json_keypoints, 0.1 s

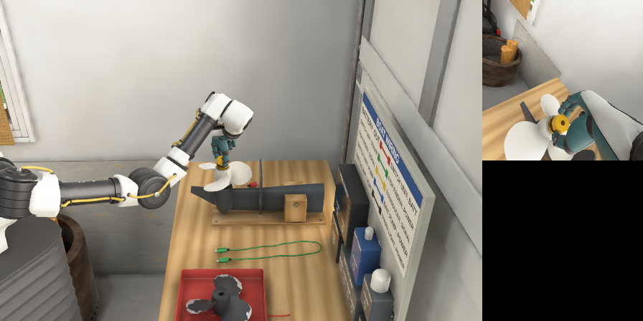R 617 -352 1047, 0 0 -100, 58 81 0, 37, tips 16 22 124, 23 74 125, 6 74 124, -10 40 66, -21 39 59. Base. Camera -476 -1125 1872, 71 46 -53, 54 -84 -1
{"arm": {"points": [616.3, -351.8, 1167.2, 600.1, -375.2, 1047.3, 633.0, -329.2, 1047.2], "thumb": [15.5, 22.2, 123.8], "index": [23.4, 73.6, 124.8], "middle": [6.4, 73.9, 124.5], "ring": [-9.9, 40.4, 65.6], "little": [-21.3, 38.9, 59.0]}, "base": [0.0, 0.0, 0.000]}

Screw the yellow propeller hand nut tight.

{"arm": {"points": [616.3, -352.1, 1167.2, 611.0, -363.8, 1047.2, 622.1, -341.0, 1047.1], "thumb": [16.6, 44.9, 118.2], "index": [22.4, 62.7, 123.2], "middle": [5.8, 62.9, 121.9], "ring": [-9.9, 40.5, 62.4], "little": [-20.7, 39.1, 55.9]}, "base": [0.1, 0.0, 0.000]}
